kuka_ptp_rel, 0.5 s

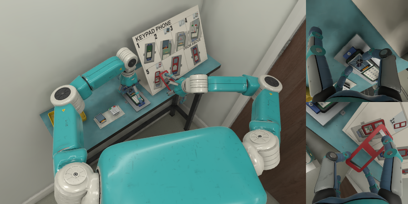R joints 67 53 -56 130 -131 84 -30, 470 -133 69, 58 21 -79, 42 -90 8, 42, tips 0 -28 123, 75 0 121, 0 28 123, -75 0 121. L joints 83 27 -63 73 -100 95 -3, 533 72 23, 0 0 -100, 45 -89 0, 34, tips 0 25 111, 92 0 112, 0 -23 111, -93 0 112. Torso joints 341. Base. Camera -126 124 855, 56 -15 -82, -20 -98 4

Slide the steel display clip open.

R: GRIP(26.8)
R: SET_middle({middle_x 0.0, middle_y 1.5, middle_z 1.5})
L: PTP_REL {A1 0.20, A2 -0.09, A3 0.06, A4 -0.29, A5 0.09, A6 0.11, A7 -0.14}
L: GRIP(19.0)
L: SET_thumb({thumb_x 0.0, thumb_y -3.4, thumb_z -0.5})
L: SET_index({index_x -4.2, index_y 0.0, index_z 2.2})
L: SET_middle({middle_x 0.0, middle_y 3.4, middle_z -1.4})
L: SET_ring({ring_x 1.4, ring_y 0.0, ring_z 1.4})
